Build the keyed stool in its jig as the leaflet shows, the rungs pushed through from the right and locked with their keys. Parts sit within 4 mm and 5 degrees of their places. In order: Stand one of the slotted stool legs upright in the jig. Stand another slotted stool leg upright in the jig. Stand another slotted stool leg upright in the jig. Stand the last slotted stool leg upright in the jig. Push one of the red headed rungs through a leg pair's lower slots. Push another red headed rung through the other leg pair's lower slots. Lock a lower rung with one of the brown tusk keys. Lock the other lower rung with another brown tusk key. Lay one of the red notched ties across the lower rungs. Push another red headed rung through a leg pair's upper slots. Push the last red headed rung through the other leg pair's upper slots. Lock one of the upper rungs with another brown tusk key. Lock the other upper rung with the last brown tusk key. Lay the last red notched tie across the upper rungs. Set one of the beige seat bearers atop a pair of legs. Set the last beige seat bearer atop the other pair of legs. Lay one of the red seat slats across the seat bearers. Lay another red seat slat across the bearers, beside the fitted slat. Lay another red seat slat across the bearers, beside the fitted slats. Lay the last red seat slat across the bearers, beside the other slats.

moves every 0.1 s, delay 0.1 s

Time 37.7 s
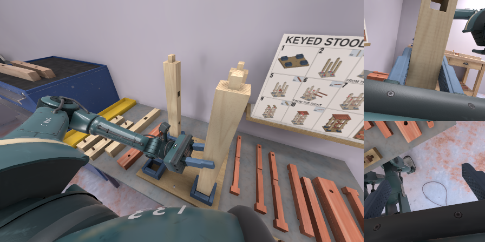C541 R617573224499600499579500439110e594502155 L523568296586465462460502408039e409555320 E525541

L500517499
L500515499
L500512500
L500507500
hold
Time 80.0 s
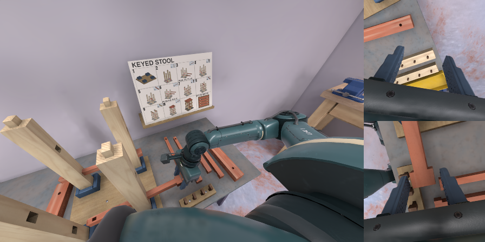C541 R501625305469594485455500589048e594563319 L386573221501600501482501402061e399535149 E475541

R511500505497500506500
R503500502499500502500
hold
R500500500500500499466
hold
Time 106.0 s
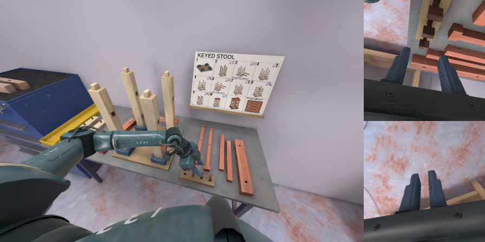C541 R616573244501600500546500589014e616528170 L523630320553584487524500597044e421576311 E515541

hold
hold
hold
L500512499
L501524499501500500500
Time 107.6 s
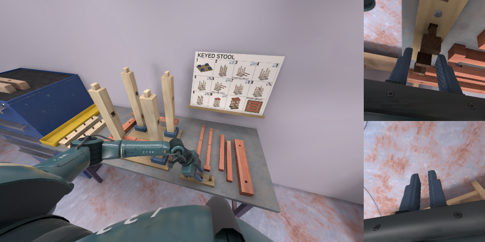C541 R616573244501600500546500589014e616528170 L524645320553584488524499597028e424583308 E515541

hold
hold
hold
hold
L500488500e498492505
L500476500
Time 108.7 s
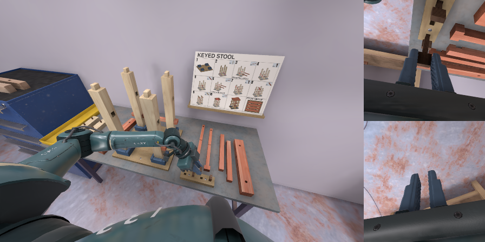C541 R616573244501600500546500589014e616528170 L517625317554583488524498597021e414573310 E515541

L455472486502502498500
L452478485
L450482486501502498500
L448485487502502498500
L447487489502503498500
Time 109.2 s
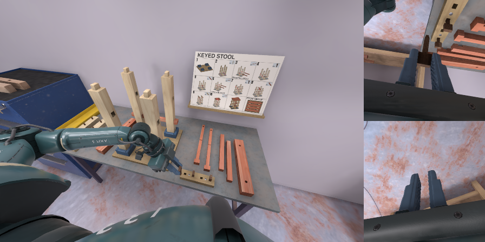C541 R616573244501600500546500589014e616528170 L492613310556582490527493596021e389561295 E515541

L446491490502503498500
L446493494502503497500
L445496499503502497500
L447499503503502497500
L455501507502502498500
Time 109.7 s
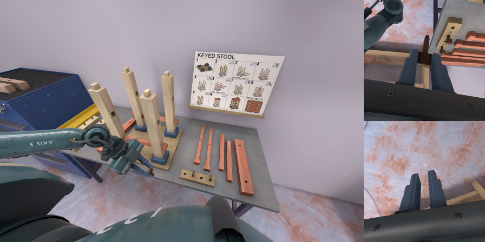C541 R616573245501600500546500589014e616528170 L464610307560580491530487594021e373542271 E515541

L468502509501502498500
L483502507
L493502503501501500500
L499501500
hold
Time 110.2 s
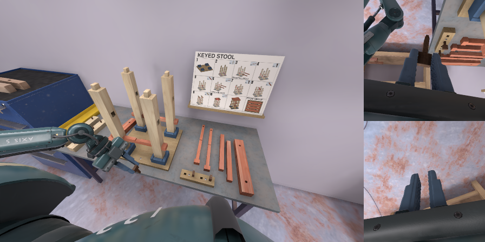C541 R616573244501600500546500589014e616528170 L455611310561579491532485594021e372538267 E515541

hold
hold
B501502501
B505506503
B510511507
B515517511
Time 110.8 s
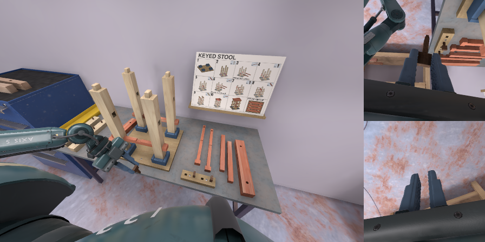C541 R616573245501600500546500589014e616528170 L455611310561579492532485594021e372538267 E515541

B520523515
B524528518
B527532520
B528535522
B530537523
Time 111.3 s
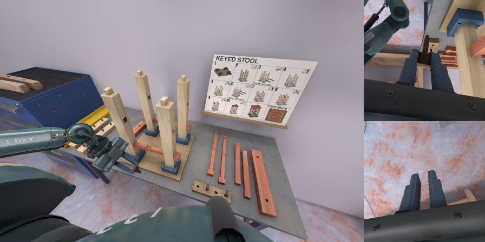C541 R616573245501600500546500589014e616528170 L455611309561579491532485594021e372538267 E515541

B531538524
B531538523
B531537523
B529535522
B526531520
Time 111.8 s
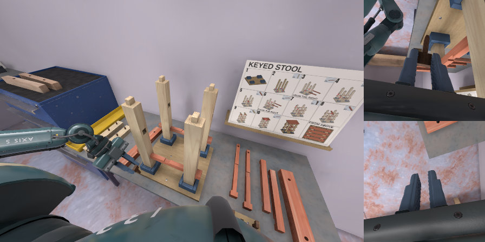C541 R616572244501600500546500589014e617528170 L455611309561579491532485594021e372538266 E515541

B522527517
B518522514
B513516510
B509510506
hold
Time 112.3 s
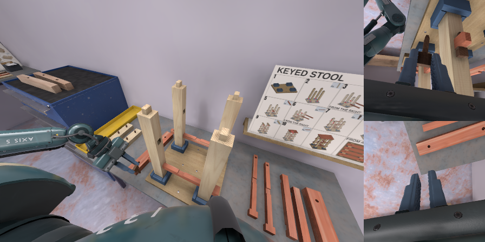C541 R616572244501600500546500589014e617528170 L456611309561579491532485594021e372538266 E515541

hold
hold
hold
hold
L495494511
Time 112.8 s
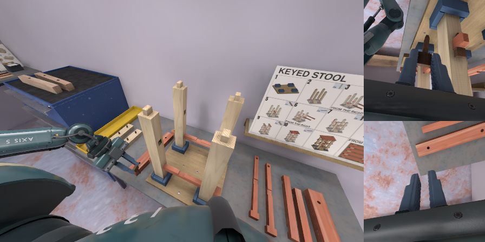C541 R616573244501600500546500589014e616528170 L455611309561579491532485594021e372538266 E515541

L491487523500501500500
L492483536500502501500
L496484544499503502500
L505487549498503502500
L515492549498503502500
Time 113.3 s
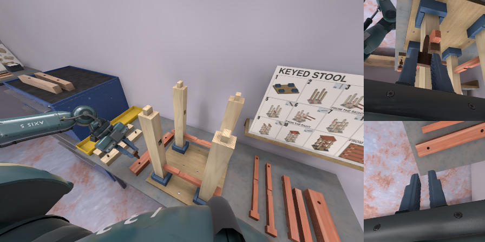C541 R616573245501600500546500589014e616528170 L453603328559580488536488592021e375545276 E515541

L524498546498503503500
L529501543498502503500
L533503541498502503500
L535503540499502503500e540515542
L537504538499502502500e543509540
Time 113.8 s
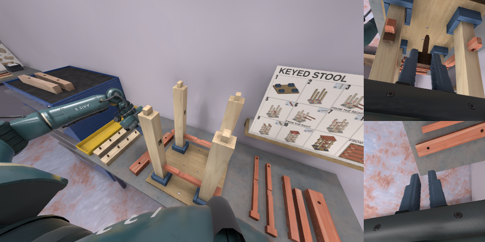C541 R616573244501600500546500589014e616528170 L467603350555582481541493591021e392558300 E515541

L537504537499501502500
L538504537498501503500
L536504536498501503500
L530503530499501502500
L522503523499501502500
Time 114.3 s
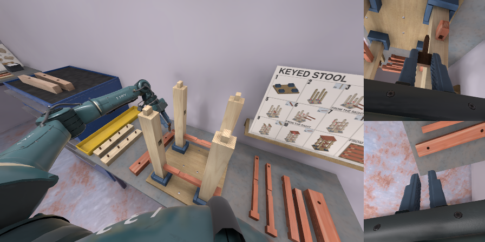C541 R616573244501600500546500589014e616528170 L485604368551583476544499590021e418559317 E515541

L512501512
hold
L499501501
L499501500
hold
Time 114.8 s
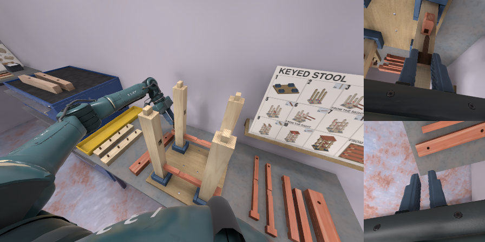C541 R616573244501600500546500589014e616528170 L488605372550583476544500590021e424559320 E515541

L502502498
L502504497
L502507497501500500500
L500508499
L500509500
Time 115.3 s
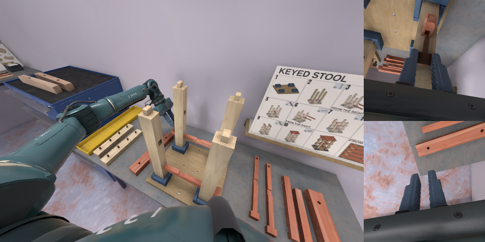C541 R616573244501600500546500589014e616528170 L489607371550583477544499590021e423560319 E515541

L500509500
L500512500
L500514500
L499517500
L499517500
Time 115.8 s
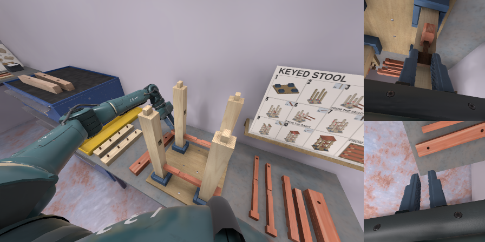C541 R616573245501600500546500589014e616528170 L489614371550583476544499590021e424562319 E515541

L499515500
L500512501
hold
L499505500
hold
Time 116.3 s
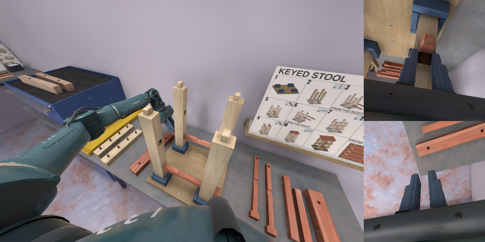C541 R616573245501600500546500589014e616528170 L489617371551583476544499590021e425564319 E515541

hold
L499503500
L499501500500500501516
hold
L500501500500500500500
L501499500
hold
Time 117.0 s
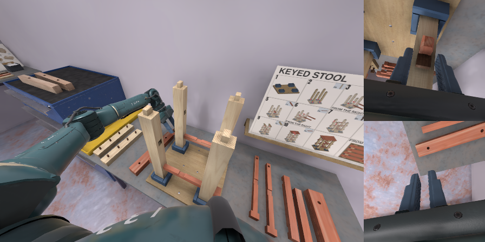C541 R616573244501600500546500589014e616528170 L489618371550583476544499590037e425564318 E515541

hold
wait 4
L501500500
hold
hold
hold
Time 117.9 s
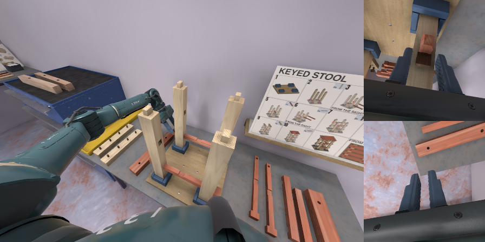C541 R616573245501600500546500589014e616528170 L489618371550583476544499590037e425564318 E515541

R500510509499506500518 L492490504
R499520520499514501500 L483479507
R500531529498521502500 L475471505500499500500
R500537534498526501500 L471470497
R501540535498529501500 L467472484500498500500
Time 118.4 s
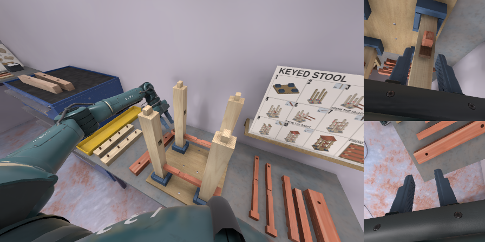C541 R615584255499600497568503573032e625528182 L480607372550583477543499590037e418559317 E515541

R502541535499530500500 L466476471500498499500
R502541534499530500500 L466480464499498499500
R503542534499531499500 L467479463499498499500
R504543534499532498500 L466480463499498500500
R503542534500531498500 L466480462
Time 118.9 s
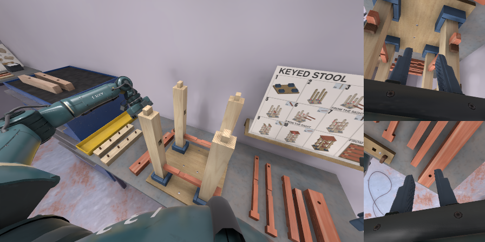C541 R616606273497600495596504526032e634538203 L463596354552583479539498592037e394554302 E515541

R503541534501530498500 L466480463499499500500
R503543535501531498500 L465480462499498501500
R502542534502530497500 L465481463499497504500
R501541532502529497500 L463482463499496507500
R501536525502525498500e497519526 L462482464500494510500
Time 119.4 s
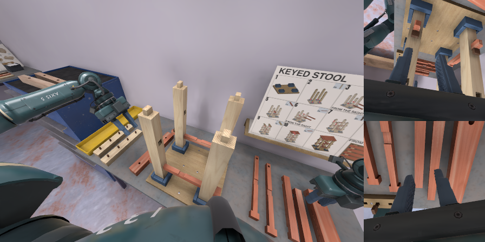C541 R617628290499600498596500473032e635553221 L445586335548586482535501594037e378545282 E515541

R501528516501519499500 L461482464501493513500
R501515508501510499500 L460483464501492515500
L460484465501491516500
R500500500501501500500 L459485465502491517500
L459486464503490517500e495484451
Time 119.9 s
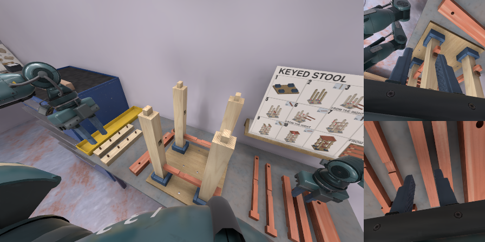C541 R617636294500600499590500456032e634556226 L425578316527596490519505598037e371533258 E515541

L459486463505489518500e498485445
L462487463505489517500e502486445
L471491467504491514500e505488452
L481496474503494510500
L491499485502497505500
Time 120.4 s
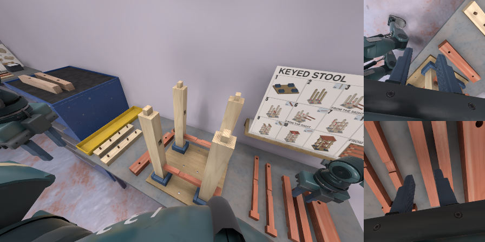C541 R617635294499600499590500456032e634556226 L409572298502600500501500600037e372527233 E515541

L497500495500499502500
L499500500
hold
hold
hold
R500512500
